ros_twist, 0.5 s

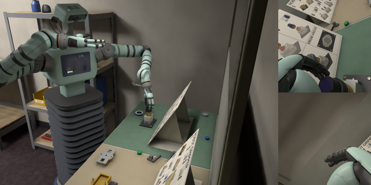R 492 -91 1446, -10 99 5, 97 11 -22, 81, tips 13 -10 103, 18 89 104, 3 90 105. L 399 308 973, -1 0 -100, -97 26 1, 44, tips 13 -11 105, 20 -67 106, 5 -68 106. Base. Camera 1325 -565 1589, -70 60 -38, 65 76 0

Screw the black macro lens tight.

right_twist: {linear: {x: 0.000, y: 0.000, z: 0.000}, angular: {x: 0.00, y: 0.00, z: 0.00}}
right_gripper: {position: 0.081}
right_thumb: {thumb_x: 0.000, thumb_y: 0.000, thumb_z: 0.000}
right_index: {index_x: 0.000, index_y: 0.000, index_z: 0.000}
right_middle: {middle_x: 0.000, middle_y: 0.000, middle_z: 0.000}
left_twist: {linear: {x: 0.003, y: 0.001, z: 0.002}, angular: {x: 0.00, y: -0.01, z: 1.92}}
left_gripper: {position: 0.033}
left_thumb: {thumb_x: 0.000, thumb_y: -0.013, thumb_z: 0.000}
left_index: {index_x: 0.000, index_y: 0.010, index_z: 0.000}
left_middle: {middle_x: 0.000, middle_y: 0.012, middle_z: 0.000}
cmd_vel: {linear: {x: 0.000, y: 0.000}, angular: {z: 0.000}}
